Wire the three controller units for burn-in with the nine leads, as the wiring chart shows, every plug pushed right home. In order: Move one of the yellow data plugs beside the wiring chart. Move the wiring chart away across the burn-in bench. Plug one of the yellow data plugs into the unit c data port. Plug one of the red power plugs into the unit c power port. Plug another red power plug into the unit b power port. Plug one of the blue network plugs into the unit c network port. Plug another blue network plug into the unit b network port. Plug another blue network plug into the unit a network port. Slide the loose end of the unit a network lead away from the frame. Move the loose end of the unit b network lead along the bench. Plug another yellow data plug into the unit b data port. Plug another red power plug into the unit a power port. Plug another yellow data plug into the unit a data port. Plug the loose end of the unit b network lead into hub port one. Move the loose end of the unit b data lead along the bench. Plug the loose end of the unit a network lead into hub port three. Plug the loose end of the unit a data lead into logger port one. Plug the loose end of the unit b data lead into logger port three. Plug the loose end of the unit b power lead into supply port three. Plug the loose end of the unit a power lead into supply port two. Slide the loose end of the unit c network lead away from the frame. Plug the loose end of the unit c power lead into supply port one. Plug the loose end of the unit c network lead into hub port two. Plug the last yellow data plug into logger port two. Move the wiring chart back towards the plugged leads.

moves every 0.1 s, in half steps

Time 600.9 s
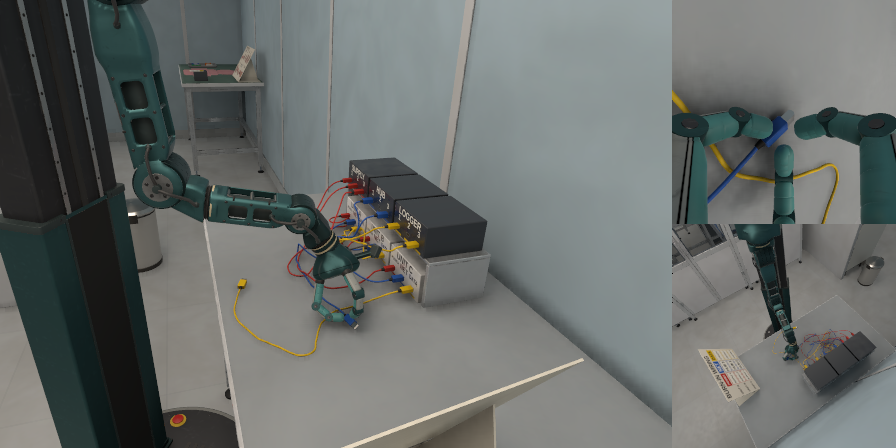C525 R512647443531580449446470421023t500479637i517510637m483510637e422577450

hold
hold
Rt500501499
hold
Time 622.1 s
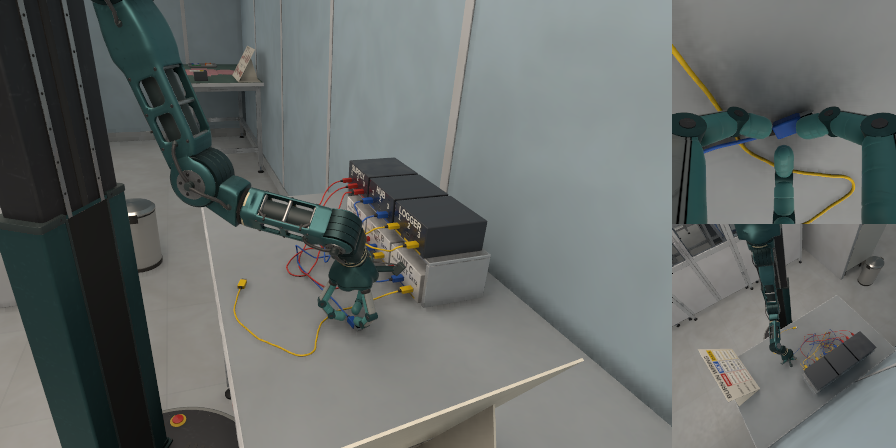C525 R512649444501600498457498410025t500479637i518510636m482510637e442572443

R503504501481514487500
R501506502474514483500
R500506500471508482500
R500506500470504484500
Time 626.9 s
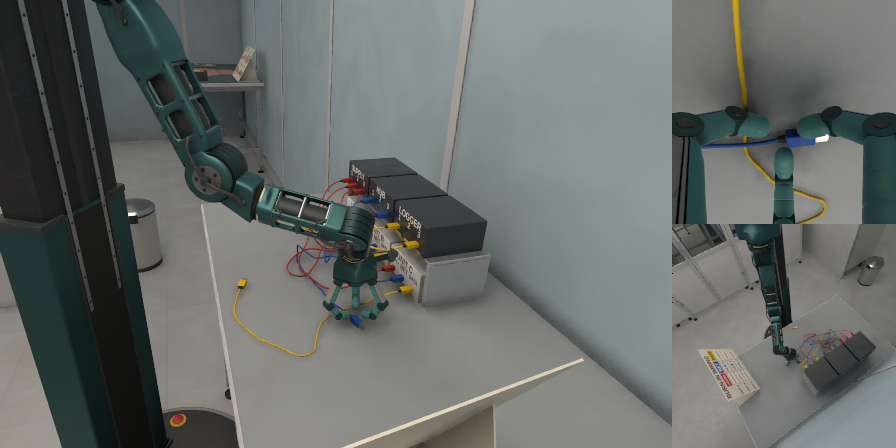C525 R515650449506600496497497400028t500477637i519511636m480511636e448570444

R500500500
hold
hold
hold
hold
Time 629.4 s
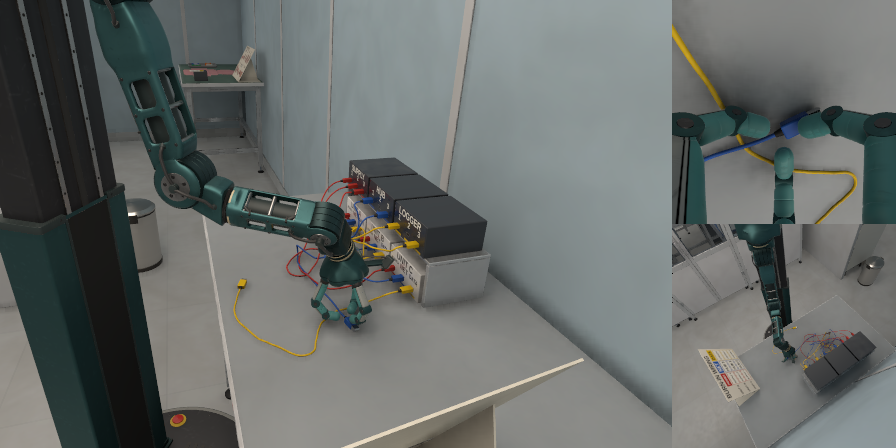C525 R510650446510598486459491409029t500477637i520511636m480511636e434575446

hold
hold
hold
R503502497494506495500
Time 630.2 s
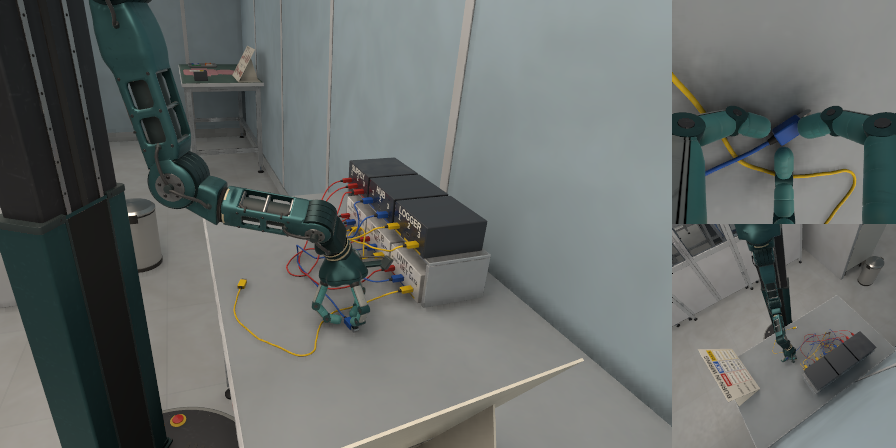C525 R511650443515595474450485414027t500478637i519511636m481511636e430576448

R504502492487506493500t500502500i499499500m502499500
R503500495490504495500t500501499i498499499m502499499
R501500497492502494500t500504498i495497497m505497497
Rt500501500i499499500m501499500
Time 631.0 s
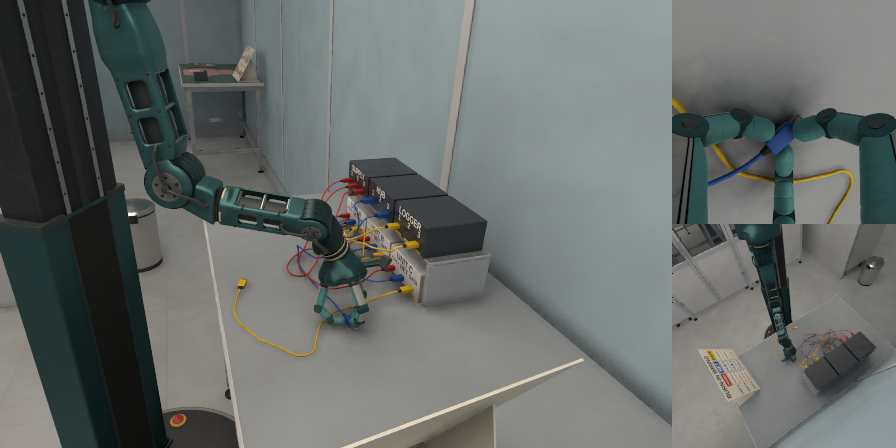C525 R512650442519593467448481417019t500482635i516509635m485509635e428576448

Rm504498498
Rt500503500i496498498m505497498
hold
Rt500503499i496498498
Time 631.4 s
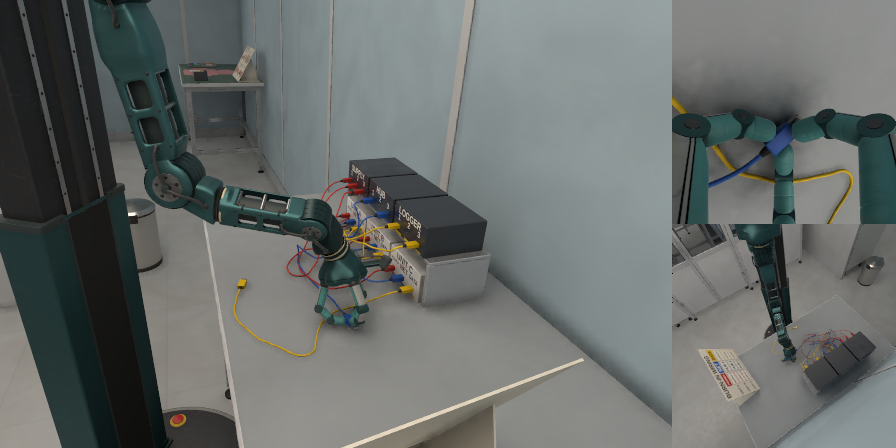C525 R512650442519593467448481417017t500483635i515509635m486508636e428576448

Rm505497497
Rt500501499i498499499m502499498
R499498503501500502500t500499500i501500500m500500499
R498496507503500503500m499501500
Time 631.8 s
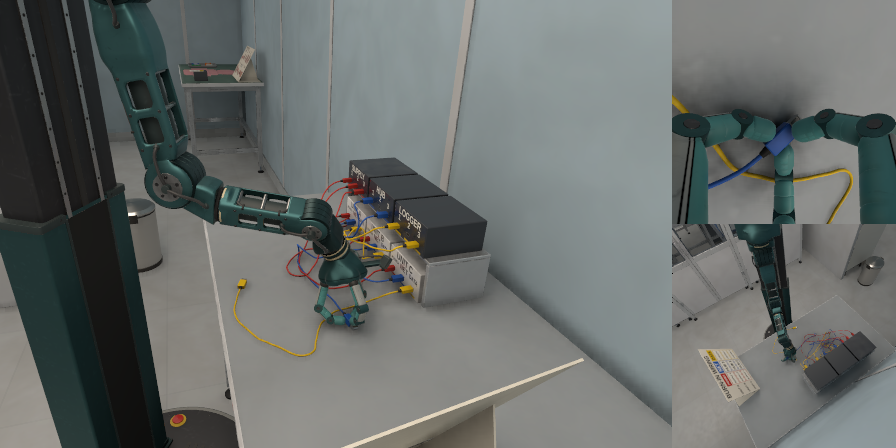C525 R512650443518593468448481417018t500482635i515509635m485509635e428576448

R497498509505500503500t500499500i501501500
R495500510505500503500t500499500
R494502508
hold
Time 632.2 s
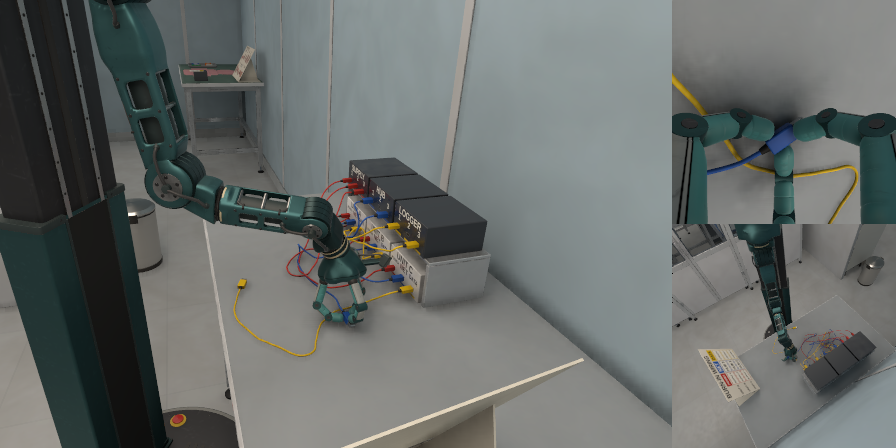C525 R511650445517594470448483416020t500481635i516509635m485509636e428576449

R497502503
hold
hold
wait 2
Rt500501501i500500501
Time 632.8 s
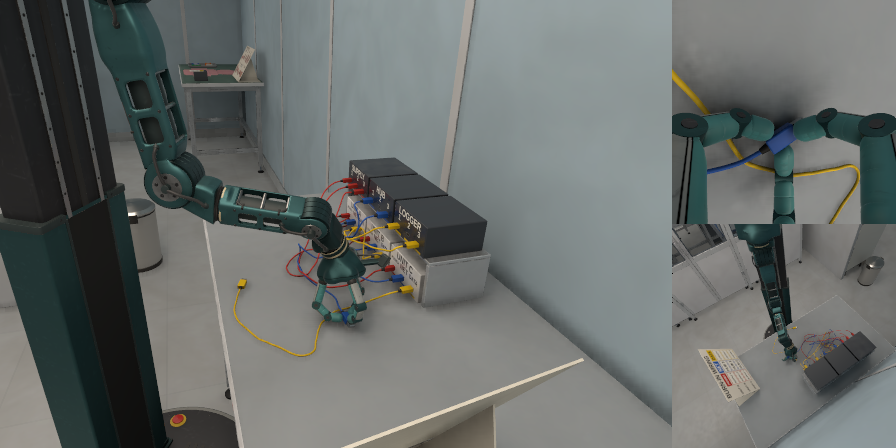C525 R511650445517594470448483416020t500481635i516509635m485509636e428576449

Rt500502500i498499500m503498499
Rt500504499i495497498m505497497
Rt500504498i495497497m506497497
R506498498t500504498i495497497m506496496
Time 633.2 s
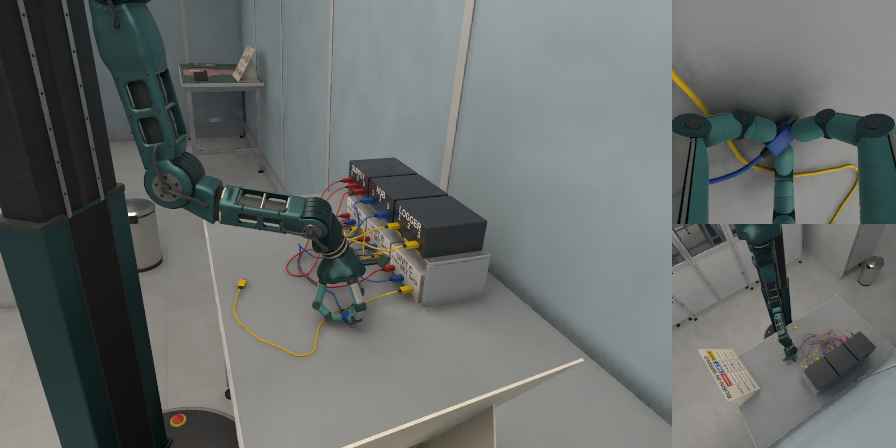C525 R511650445517594470448483416017t500483635i515508635m486508636e428576449

R513498494i495497497
R522498489
R525500486m507496496
R521500487t500502499i497499498m503498498
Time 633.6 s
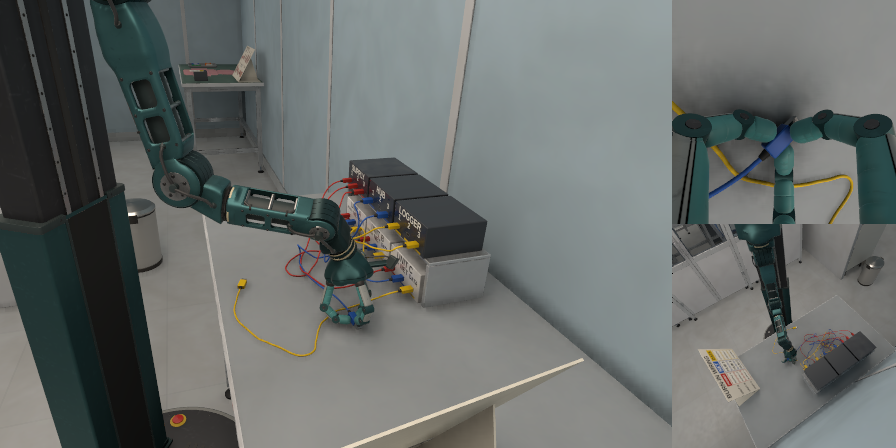C525 R515650442517594470448483416015t500483635i513508634m486508636e432575448

R511498495503500501500t500499500i501501501m499500500
R503498501505500503500i503501501
R497498505508502504500t500498500i503502501m498501500
R495498506508504504500t500498500i504502501m498501500
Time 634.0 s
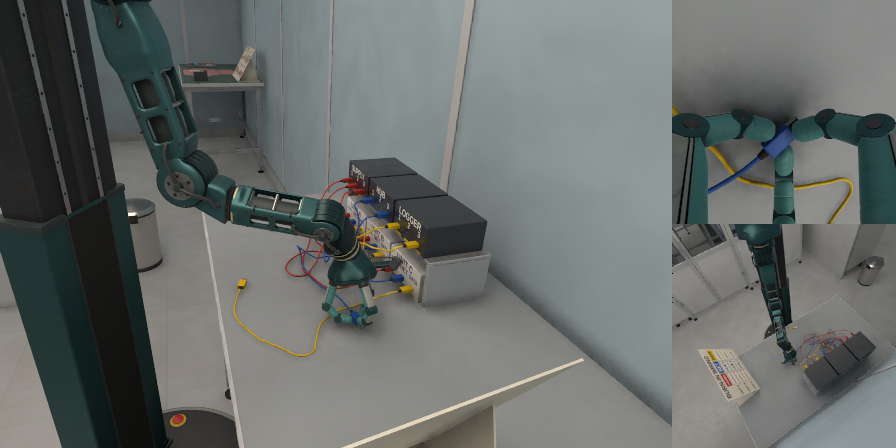C525 R515650443514595474448485416019t500482635i515509635m485509636e434575448

R497498505t500497500i503502500m497502500
R497500505m498501500
R496500508
R494500508500498500500
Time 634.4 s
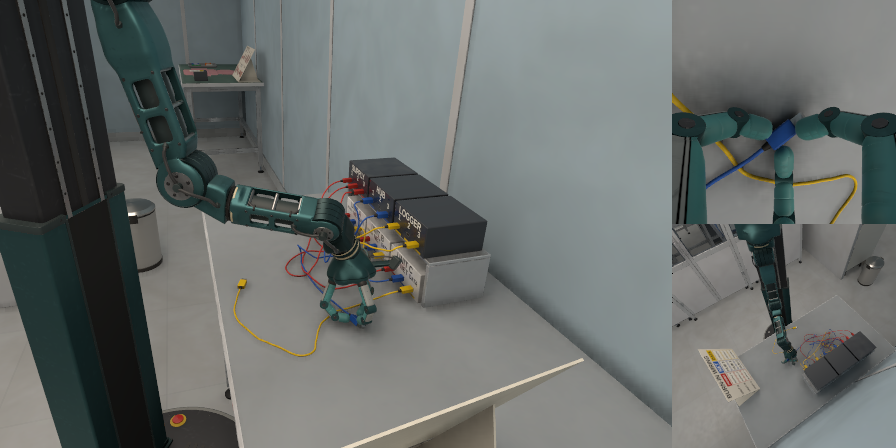C525 R515650444514596475447485416025t500479635i518510635m482510636e434575448

R496500508500496500500
R495502506
hold
R498504501
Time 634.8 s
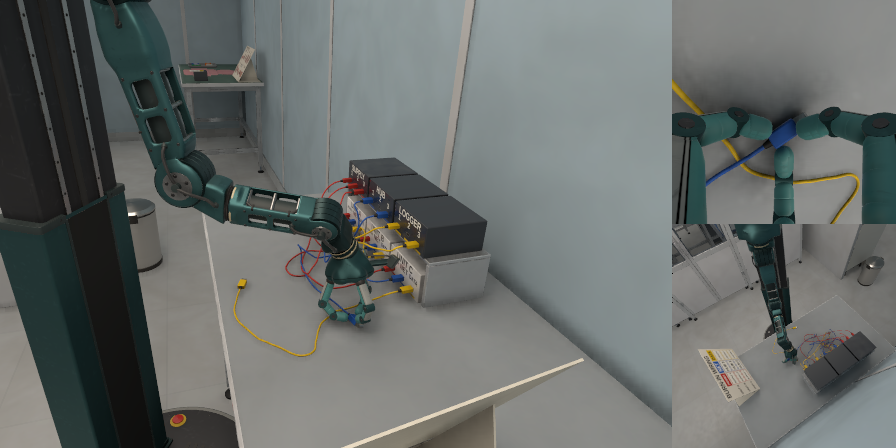C525 R514650445514596475449485415025t500479635i518510635m482510636e433575448

R500502500
hold
hold
hold
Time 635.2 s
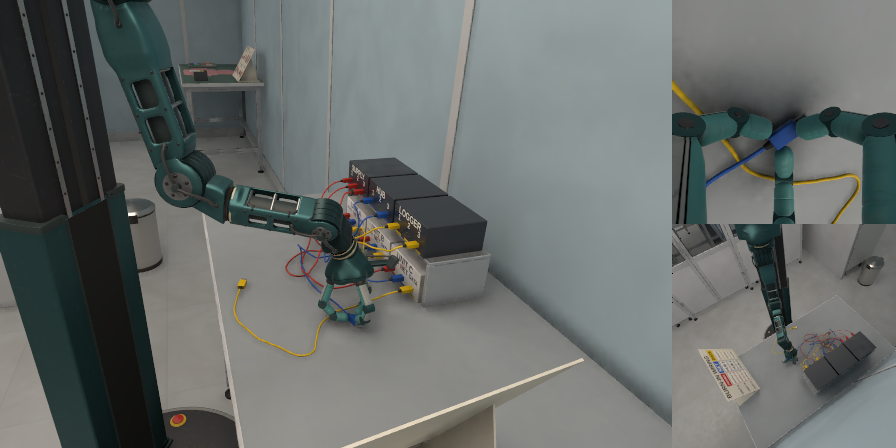C525 R514650445514596475449485415025t500479635i518510635m482510636e433575448

R502500499497502499500t500500501i501500501
R501498497t500502500i498499500m503498499
R501500497497502499500t500505499i495497498m505497497
Rt500507497i492495495m508495495
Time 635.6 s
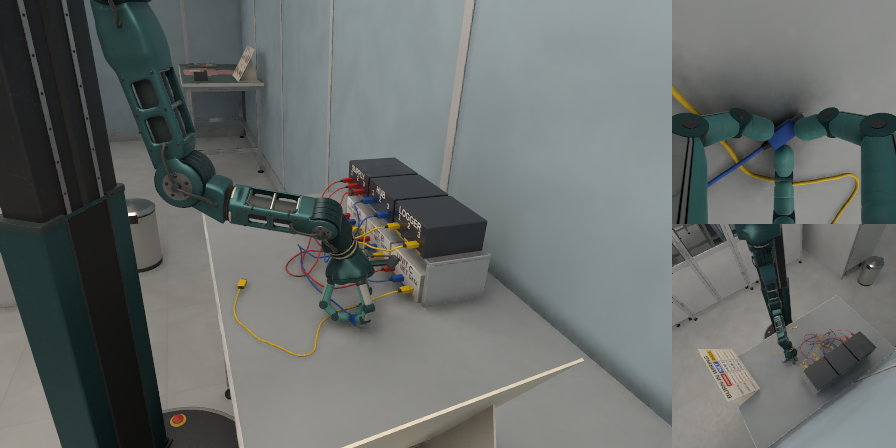C525 R514650445515595473447484416020t500482635i516509635m485509635e433575448

Rt500500501i498499501m499501501
Rt500499500i499500500m501500500
Rt500502499i497498498m504498498
Rt500505497i494496495m507496496
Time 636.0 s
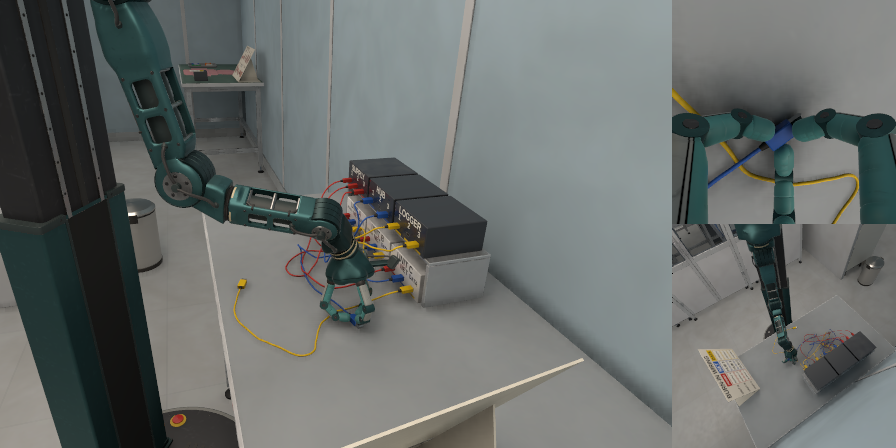C525 R514650445515595473447484416018t500482635i515509635m486508635e433575448

hold
Rt500506497i494496496m507496496
Rt500504499i497498499m505497498
hold
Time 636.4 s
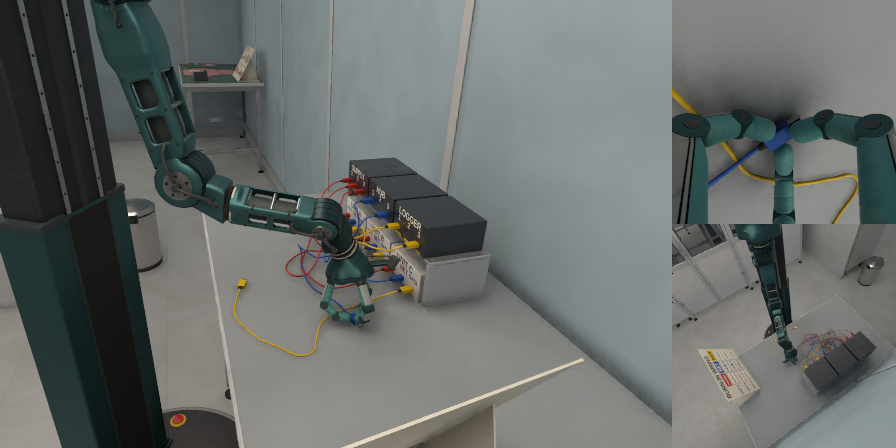C525 R514650445515595473447485416017t500482636i514508635m486508635e433575448

Rt500504498
R500500500497500499500t500505497i496498497m506496496
R500500500490500495500t500507496i494496496m508495494
R498500501480500489500m509495494
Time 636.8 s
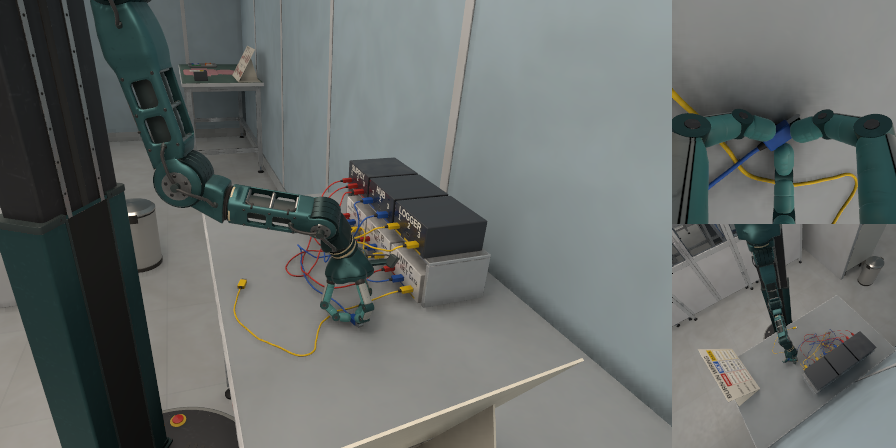C525 R515650444517593469447482417016t500483636i513508635m486508635e432575448

R498500501475500487500
R498502501474500485500t500508495i493496495m510494493
R498502501474500485500t500509494i492495493m511493492
R498502501475500487500t500510494i490494492m512492491
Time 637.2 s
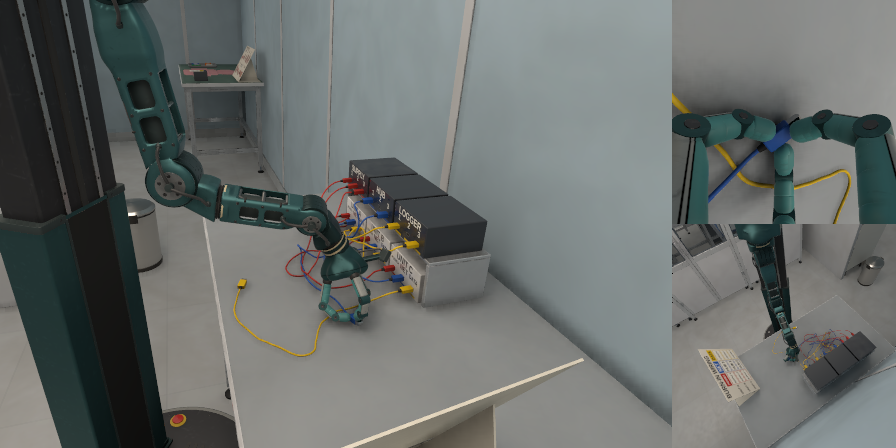C525 R514649444526584453444473421016t500483636i513508636m486508635e428576450

R500504500481500491500t500510493m513492490
R500504500487500493500m513492490
Rm513492490
Rt500507496i502501502m509494494
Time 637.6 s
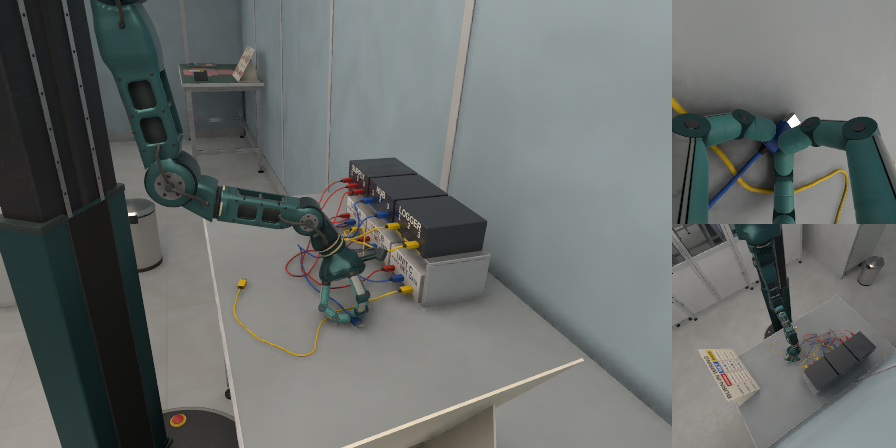C525 R515650444530579446443469424009t500483636i504502628m486508635e426576451

R500500500t500504497i507504505m505496496
hold
Rt500504497m505496496
hold
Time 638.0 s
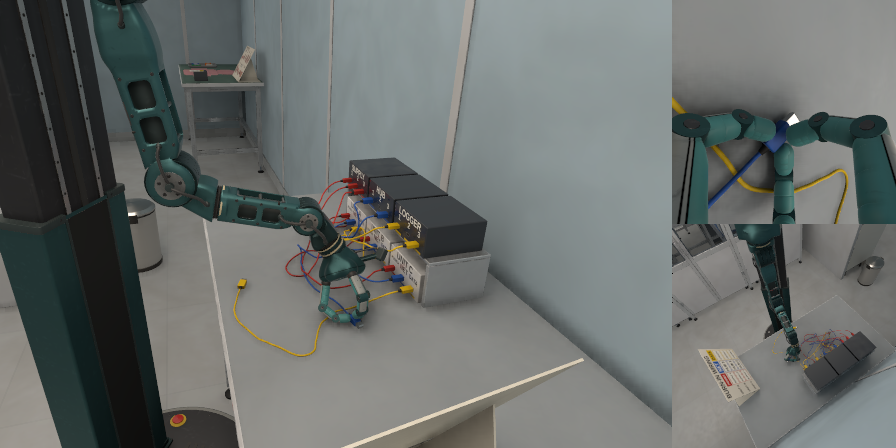C525 R515650444530579446443469424014t500482636i510506633m486508635e426576451

R500498500
R497486503
R494470508
R488454516500494500500
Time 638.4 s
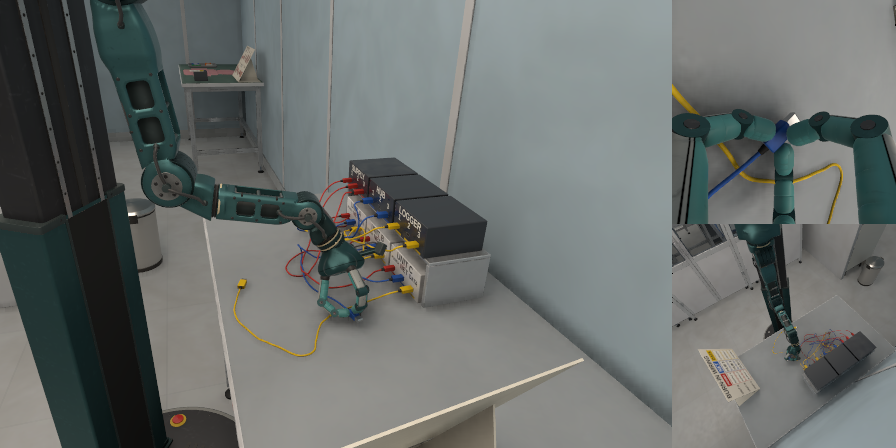C525 R514645445530579447444470423014t500482636i511506633m486508635e425577451

R484442524500488500500
R477430532498480501500t500505497i499499499m506496496
R473422542498474501500t500506496i497499498m507495495
R470424551501470502500t500507496i496498497m509494494
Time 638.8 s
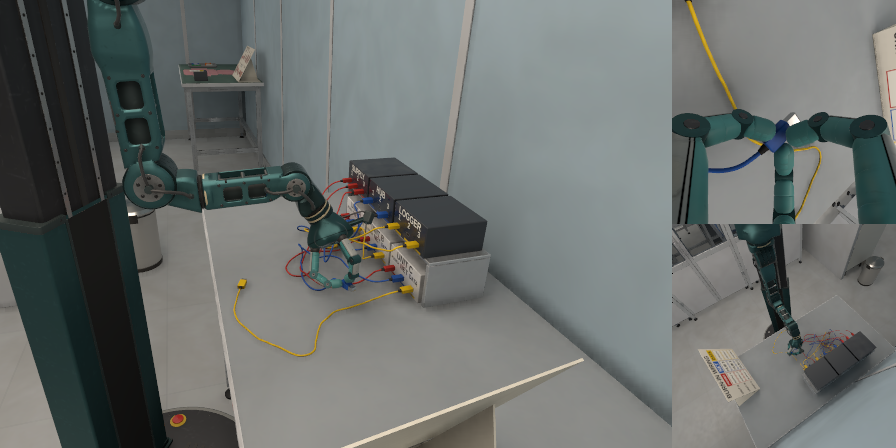C525 R509631453538579452456469415013t500482636i509505632m486508635e417577449

R472430559501466502500t500508495i496497497m510493493
R475438567500462500500t500509494i496498497m511493491
R476442572500460500500t500510493i496498497m513492490
R477444574501460502500
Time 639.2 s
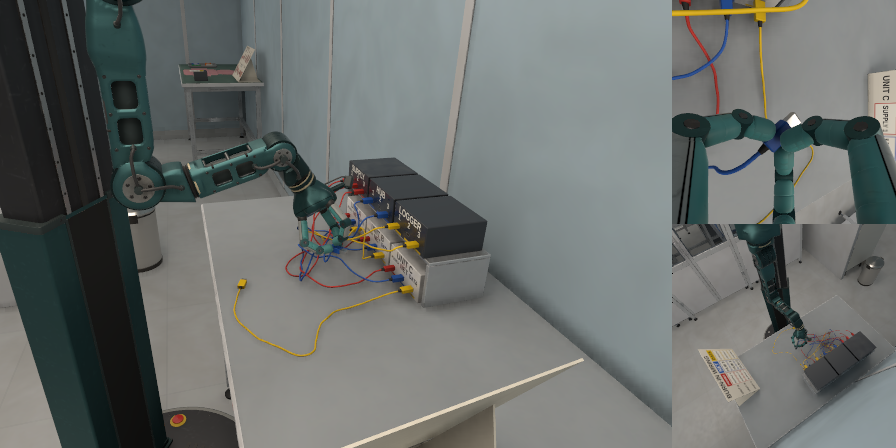C525 R504617467550579464481469407009t500482636i505503628m486508635e411577447

R479444575501458502500i498499499
R487454579500456500500m512492490
R496466583500452500500
R508478587500448500500
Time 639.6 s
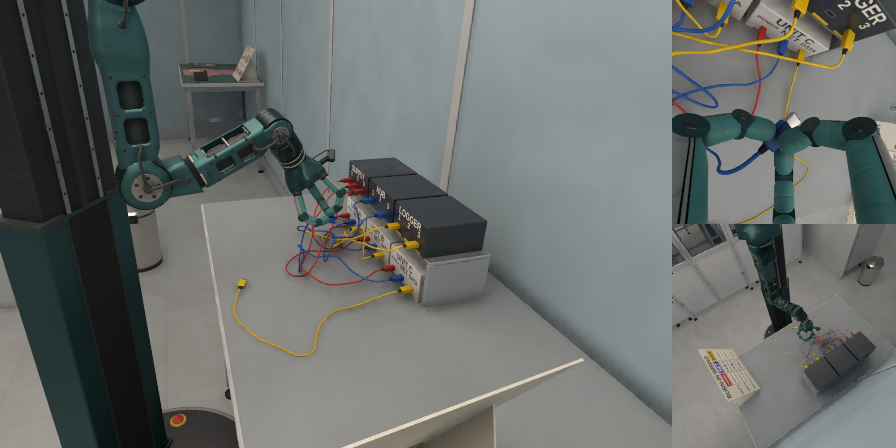C525 R502609485559579482513469406008t500482636i503502628m486508635e414577448

R515488590501448502500
R520492590501446502500
R521496588501448502500
R529506575502456499500
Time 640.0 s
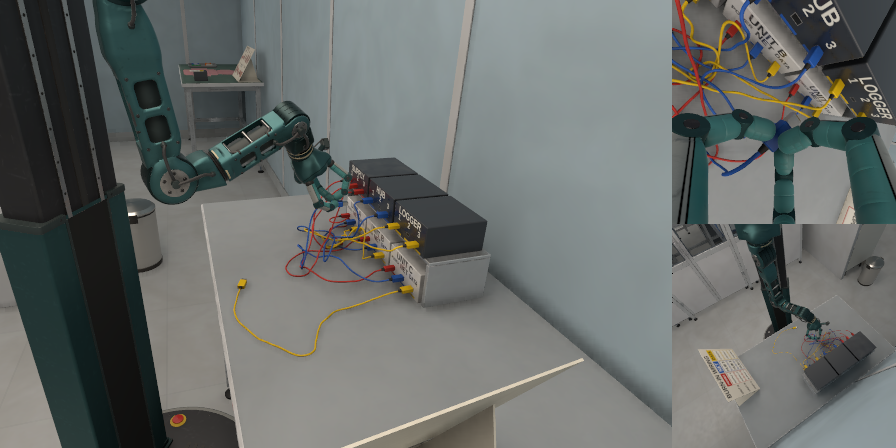C525 R506607504561579504546469417008t500482636i503502628m486508635e423577454

R538518562502466499500
R545524551501470502500
R548526546501474502500
R549526535502482499500
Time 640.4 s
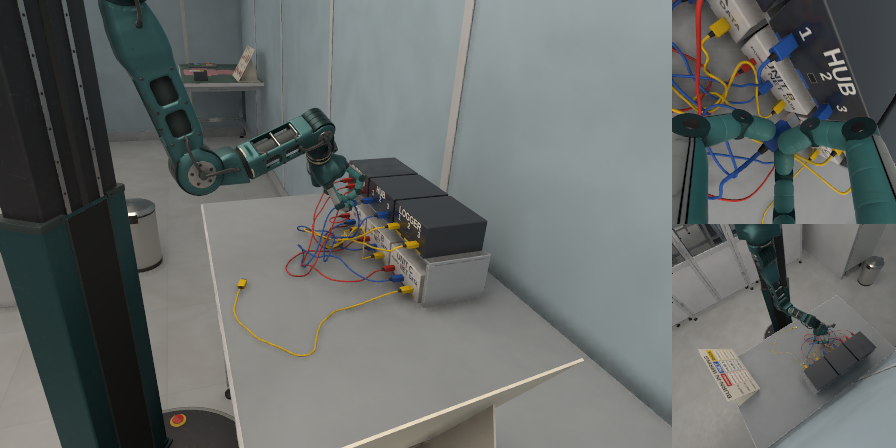C525 R515613515559579517562469428008t500482636i503502628m486508635e435574460

R546526526502490499500
R541520517
R535514512
R521506506
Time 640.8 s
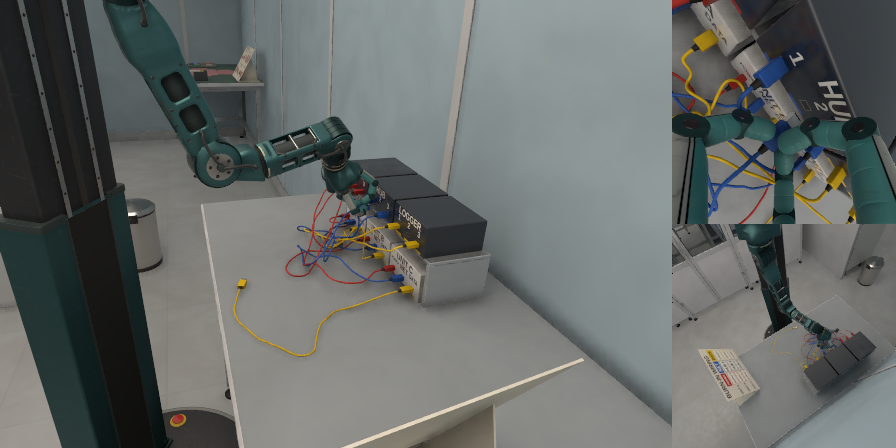C525 R523617519558579519564469430008t500482636i503502628m486508635e442571464

R507502502t500507495i504502503m508494494
R500500500t500504497i507504506m505496497
Ri507504505m505496497
R500500500499500503500m505496497
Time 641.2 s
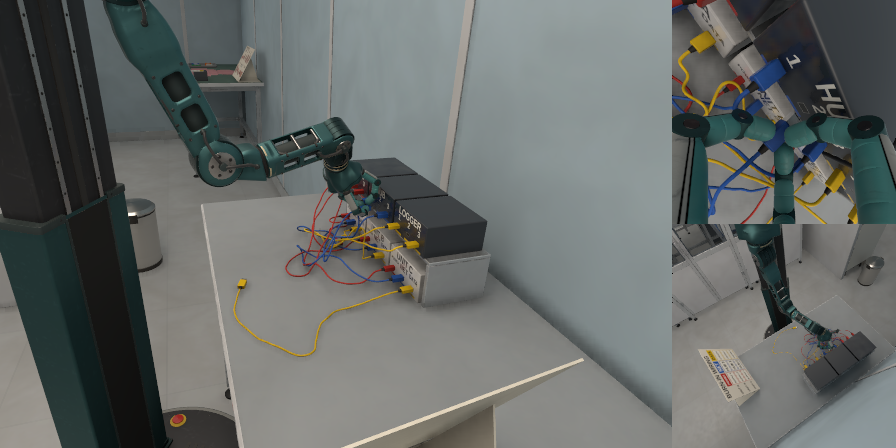C525 R523617519558579519564469430013t500482636i509505633m486508636e443571464

R509500503499502509500m505496496
R517500507498504513500
R517500507
R516500505t500505497m505496496
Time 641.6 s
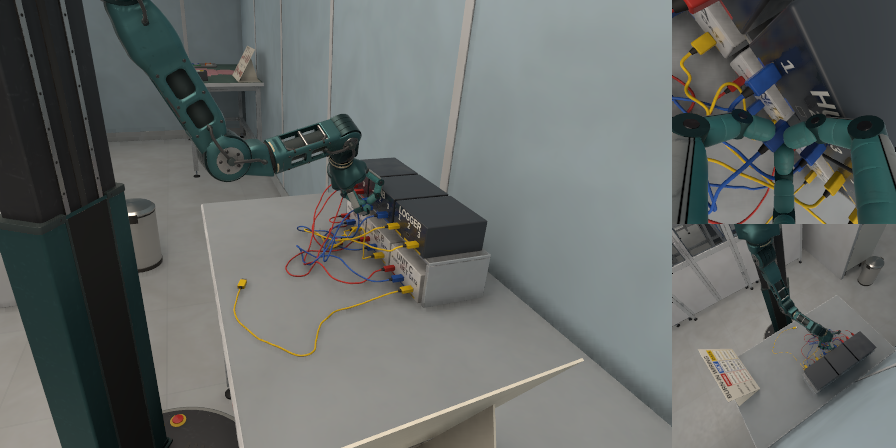C525 R525616519554582517565472429012t500482636i508504631m486508636e447569466

R519502507499500503500t500507496i502501501m507495494
R521504506t500508495i502501501m508494493
Rt500509494i503501503m510493492
Rt500510493m511491490
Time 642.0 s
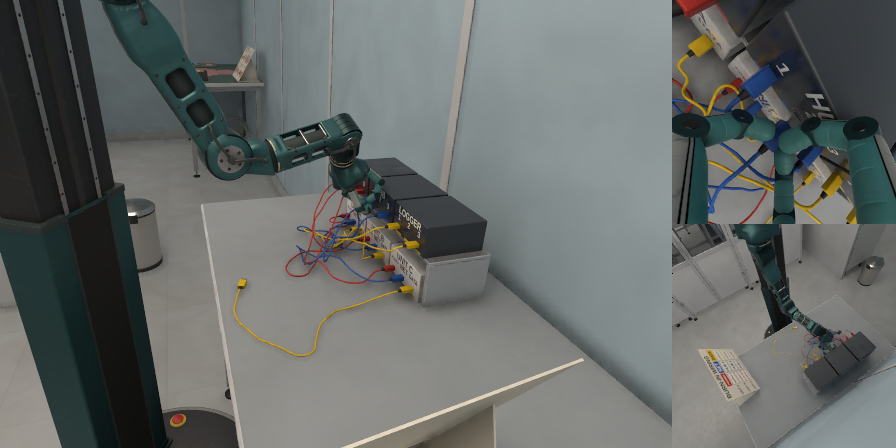C525 R525616520554582517565472429009t500482636i504502628m486508635e448568466

Rt500511492i503502504m513490489
Rm512490489
R514506506i505503505m512490489
R506502506m512489488
R498498507499500504500m512489488
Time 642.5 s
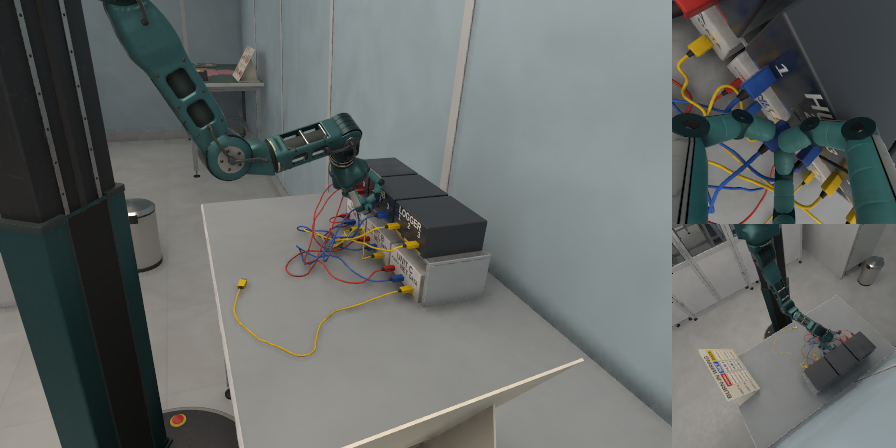C525 R525616520554582517564472429009t500482636i504502630m486508635e448569466

R496494508m512489488
R495490506i504502503m512489488
R501492504i503501502m512489489
R506496505m512489488
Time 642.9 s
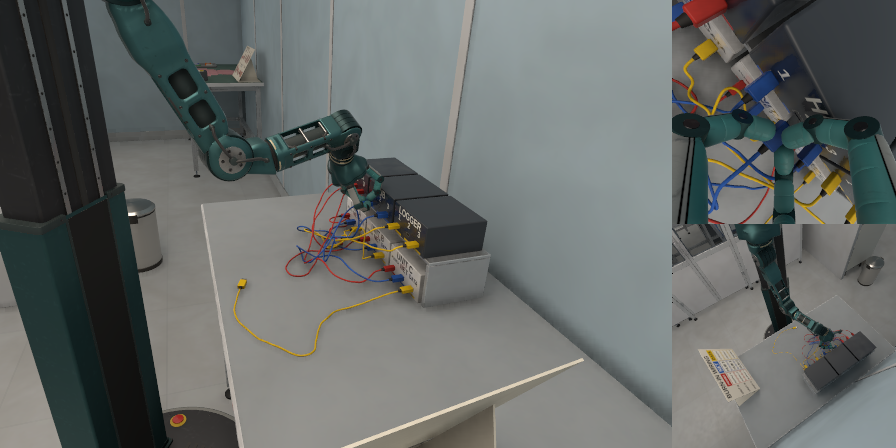C525 R525614521553583517565473429011t500482636i506504632m486508635e448569466

R509498503i503501502m510489490
R512500505i502501501m511488488
Rt500512491i503501502m512488488
Ri505502503m512488487
Ri506503504m511488488
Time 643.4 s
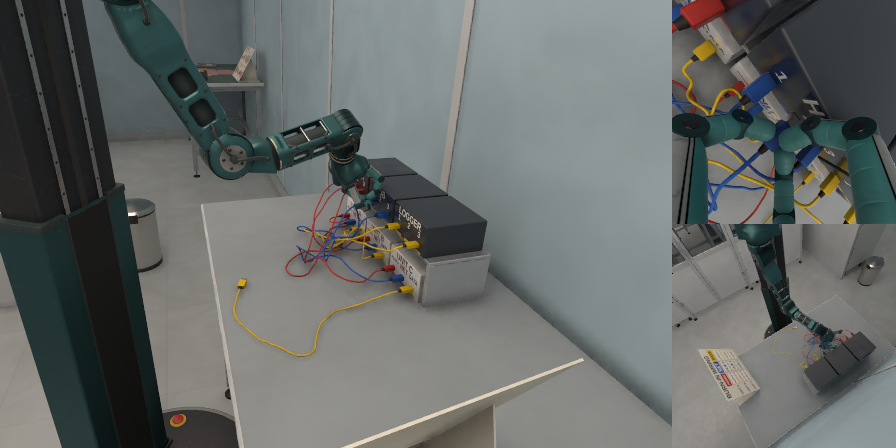C525 R525614521553583517565473429009t500482636i504502630m486508635e448568467

Ri506503505m511488488
Ri507503505m511487488
R501498502m511487488
R496496501497500499500m511487488
Rm511487488
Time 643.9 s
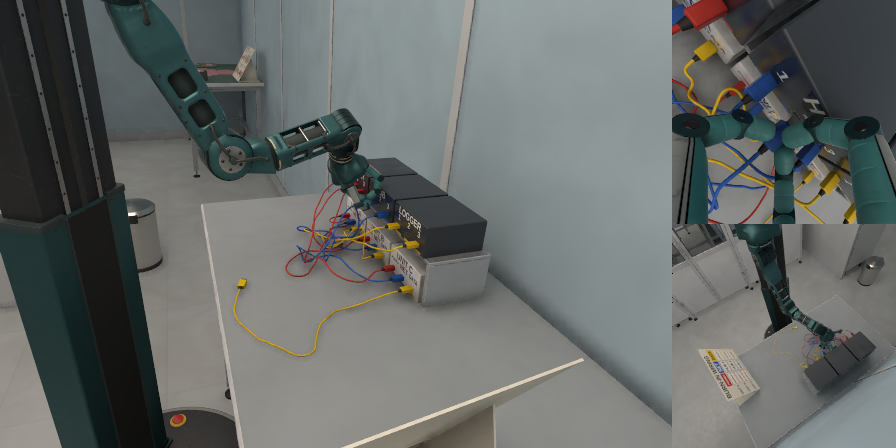C525 R524614521554582517565472429011t500482636i507504633m486508635e447569467

R505500503i503501502m511487488
R509498503m511487488
R512500505m511487488
Ri504502502m511487488
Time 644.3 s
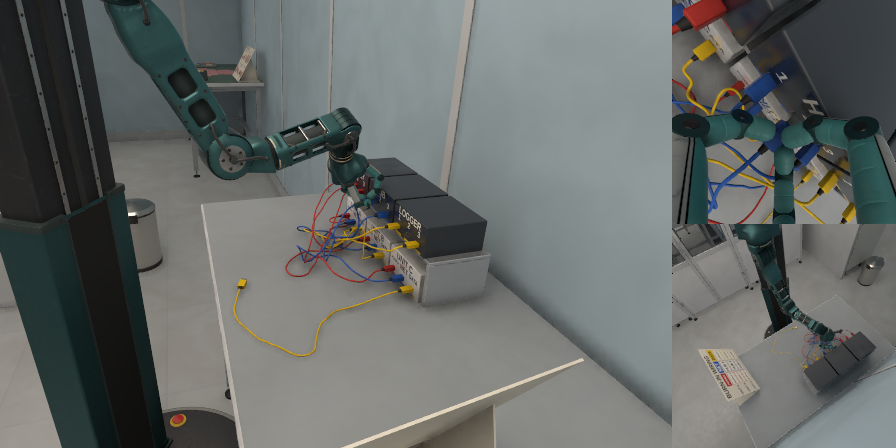C525 R525613521554582517565472429010t500482636i506503632m486508635e448568467

Ri506503504m511487488
Rm511487488
Ri507503505m511487488
Rm511487488
R501498502498498501500m511487488
R494496502i507503504m511487487
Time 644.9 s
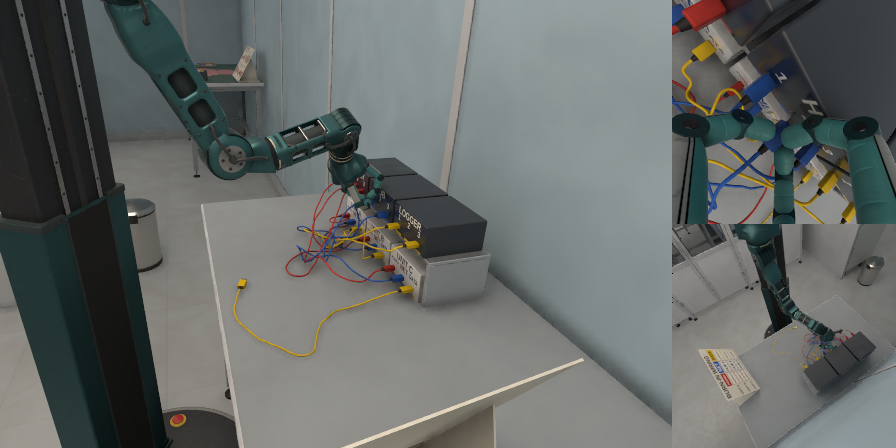C525 R525613521555582517565471429011t500482636i507504634m486508635e448569467

R499498503i505502503m511487488
R505500503i503501501m511487488
R509500503i502500501m511487488
R512500505i503501501m511487488
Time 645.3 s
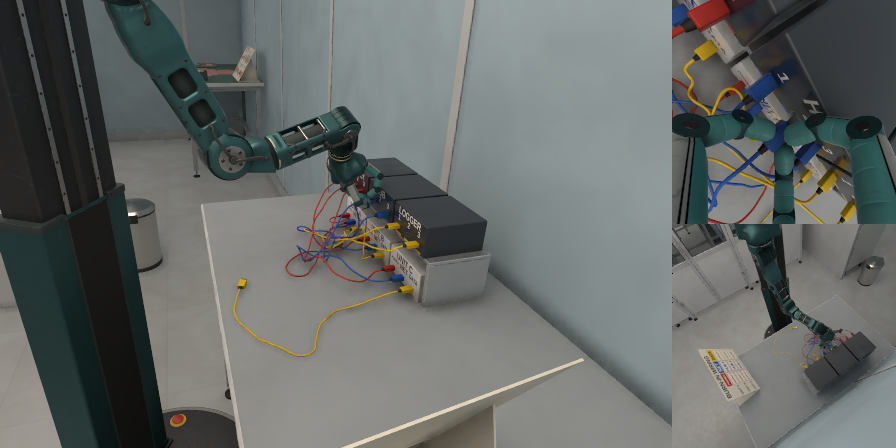C525 R524613521554582517565471430012t500482636i508504634m486508635e448569467

Ri504501502m511487488
Ri505502503m511487488
Ri506503504m511487488
Ri506503504m511487488
Ri506503504m511487488
R501502502i506503504m511487488
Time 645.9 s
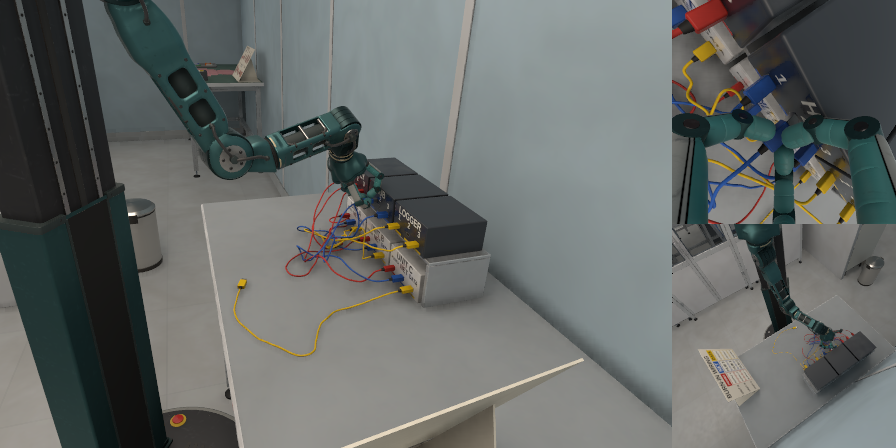C525 R525613521555582517565471430011t500482636i506504632m486508635e448568467

R495502497499500498500m511487488
R494506494503500491500i505502504m511487488
R495512491507500483500i503500501m511487488
R497520490512500477500t500508494i502500501m507491493
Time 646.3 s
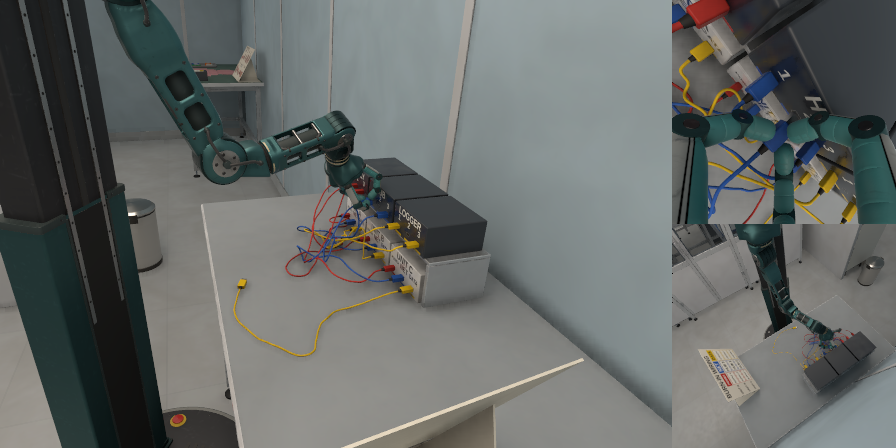C525 R524614521560578519563469429014t500482636i511506636m486508635e443571465

R499522490513500473500t500504497i499499496m504495497
R502520493510500478500t500506496i498499496m505494496
R505516496506500486500t500507498i497498497m507496497
hold
